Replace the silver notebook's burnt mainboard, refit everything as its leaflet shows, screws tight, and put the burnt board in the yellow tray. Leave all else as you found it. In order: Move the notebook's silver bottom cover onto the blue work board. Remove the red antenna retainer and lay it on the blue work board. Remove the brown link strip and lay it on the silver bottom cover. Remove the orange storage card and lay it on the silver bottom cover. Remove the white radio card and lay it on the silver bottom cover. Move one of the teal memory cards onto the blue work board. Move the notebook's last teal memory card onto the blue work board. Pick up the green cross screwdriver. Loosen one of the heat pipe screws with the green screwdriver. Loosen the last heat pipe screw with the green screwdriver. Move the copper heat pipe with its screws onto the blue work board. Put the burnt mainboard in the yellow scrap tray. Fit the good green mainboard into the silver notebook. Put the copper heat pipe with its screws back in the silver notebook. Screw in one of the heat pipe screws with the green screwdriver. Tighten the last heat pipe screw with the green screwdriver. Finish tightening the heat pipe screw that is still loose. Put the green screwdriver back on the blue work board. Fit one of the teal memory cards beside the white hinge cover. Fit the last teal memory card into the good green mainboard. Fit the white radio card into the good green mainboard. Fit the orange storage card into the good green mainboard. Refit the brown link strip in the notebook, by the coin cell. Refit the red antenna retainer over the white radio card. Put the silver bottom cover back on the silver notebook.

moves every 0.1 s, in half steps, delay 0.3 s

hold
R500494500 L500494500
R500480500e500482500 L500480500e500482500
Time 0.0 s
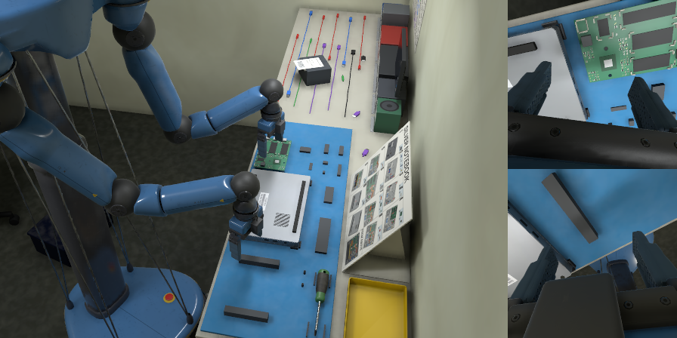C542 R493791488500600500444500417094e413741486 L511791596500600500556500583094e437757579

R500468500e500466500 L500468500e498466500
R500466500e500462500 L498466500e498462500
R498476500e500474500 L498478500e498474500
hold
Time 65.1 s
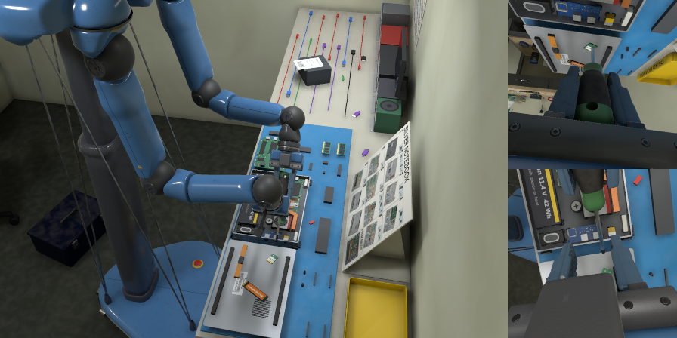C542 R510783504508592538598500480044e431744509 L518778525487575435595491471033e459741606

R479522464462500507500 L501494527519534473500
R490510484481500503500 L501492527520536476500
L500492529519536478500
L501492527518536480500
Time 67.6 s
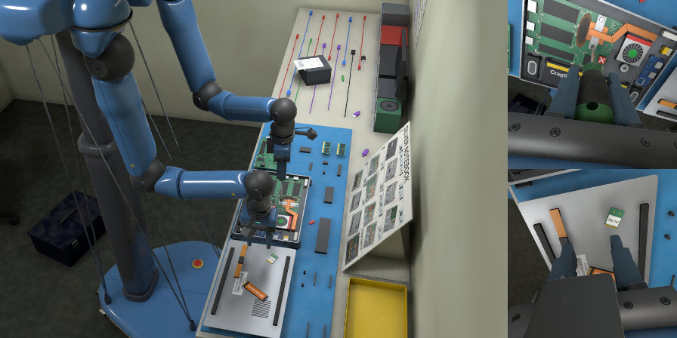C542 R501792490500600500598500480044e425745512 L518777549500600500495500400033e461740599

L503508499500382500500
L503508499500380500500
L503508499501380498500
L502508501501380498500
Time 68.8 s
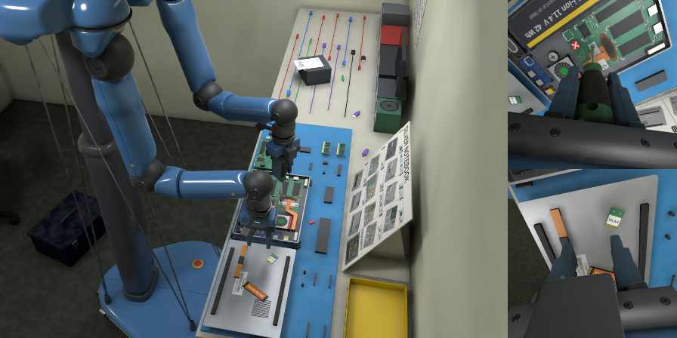C542 R501792490500600500598500480044e425745512 L519778548500600500564500576033e461739599

L499506502500380500500
L499506502500380500500
L499506502500382500500
L499506502500382500500
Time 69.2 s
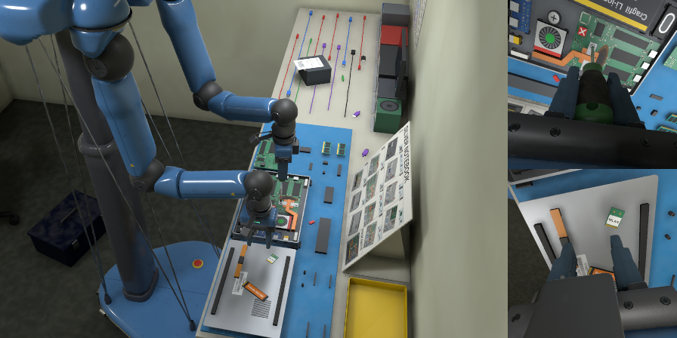C542 R501792490500600500598500480044e425745512 L519778549500600500480500598033e461739599

L499506502500380500500
L499506502498380499500
L497506501498382499500
L498506499500382500500
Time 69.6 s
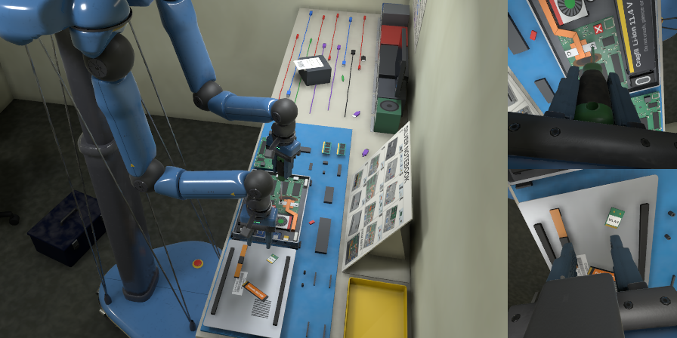C542 R501792490500600500598500480044e425745512 L519778549500600500417500555033e461739599

L498506499500388500500
L500506500500430500500
hold
L500506500500496500500
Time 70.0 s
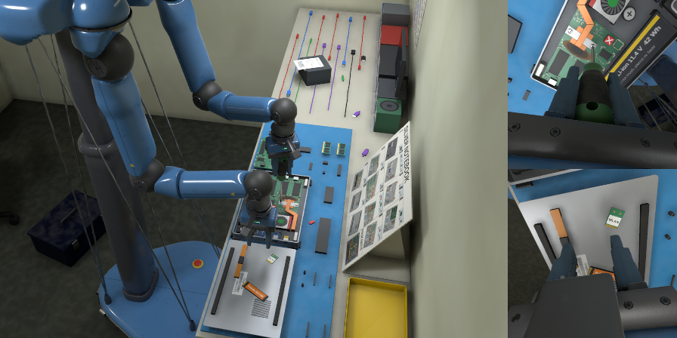C542 R501792490500600500598500480044e425745512 L519778549500600500405500469033e461740599

hold
hold
L500498500
L500494500498508499500
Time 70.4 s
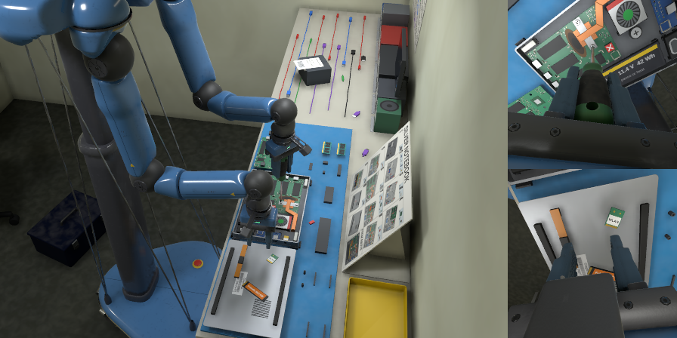C542 R501792490500600500598500480044e425745512 L519778549500600500419500441033e461740599

L502492501500550500500
L502494501500594500500
L500498500500614500500
L500500500500618500500
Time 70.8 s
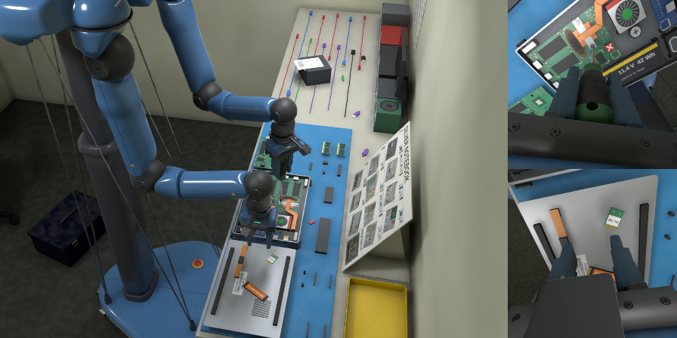C542 R502792490500600500598500480044e425745512 L519777549500600500415500448033e461740599

L501500498500618500500
L503498499500616500500
L501498498500618500500
L501498498500618500500
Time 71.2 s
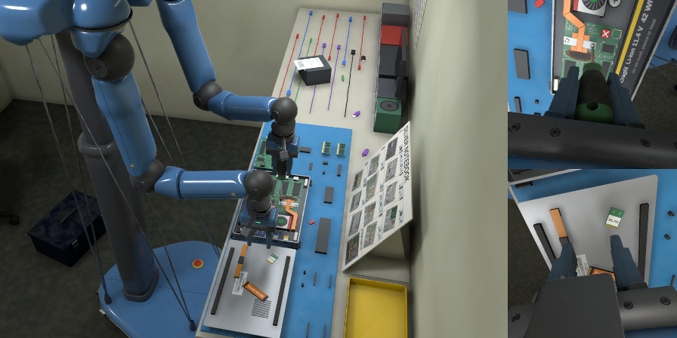C542 R501792490500600500598500480044e425745512 L519777549500600500405500530033e461740599

L501498498500618500500
L500500500500618500500
L498500499500618500500
L498500499500618500500
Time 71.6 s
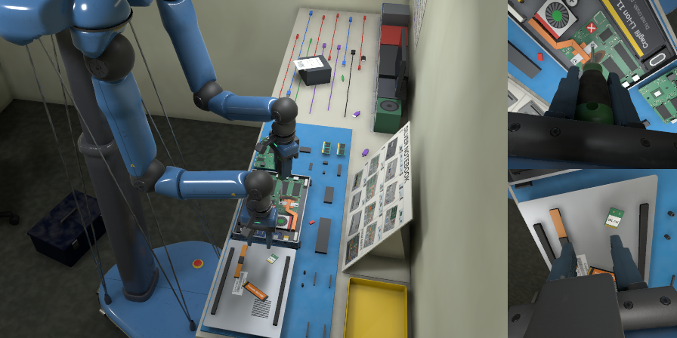C542 R501792490500600500598500480044e425745512 L519777549500600500474500597033e461739599

L499498497500618500500
L498498499502618501500
L498498499502618501500
L498500499500618500500
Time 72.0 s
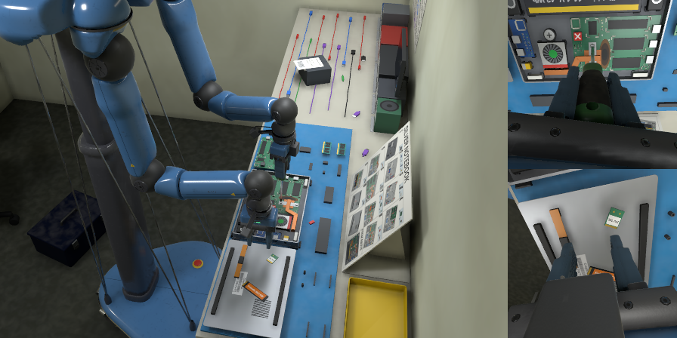C542 R501792490500600500598500480044e425745512 L519777548500600500560500580033e461739599

L498500499500618500500
L497500501500618500500
L497498501500618500500
L497498501500618500500
